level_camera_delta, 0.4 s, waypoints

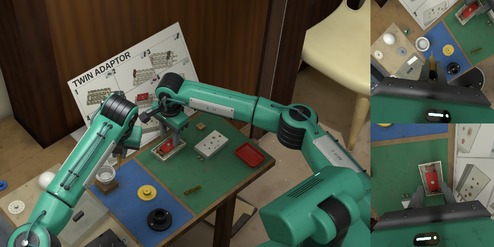R -20 1438 1244, -1 100 -1, -72 0 69, 43. L -152 1286 1055, -7 98 19, 99 9 -10, 13. Camera 1493, 1 74 67, 100 -2 0

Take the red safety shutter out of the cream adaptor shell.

R497500500502500499500 L501500500500500500487
